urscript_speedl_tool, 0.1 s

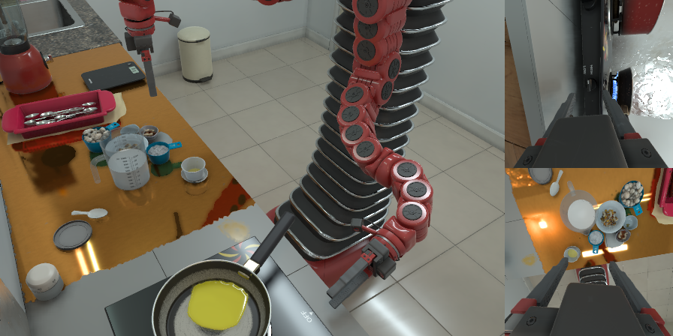R -263 522 936, 0 100 -1, -26 1 96, 80. L 161 728 442, -76 31 -58, -22 -95 -21, 52. Camera 799, 0 66 75, 100 0 0

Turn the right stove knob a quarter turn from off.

speedl(in_tool([0.004, -0.008, 0.002, 0.00, 0.00, 0.00]), a=5) # right
rq_move(0) # right
speedl(in_tool([-0.004, -0.002, -0.021, 0.00, 0.00, 0.00]), a=5) # left
rq_move(89) # left
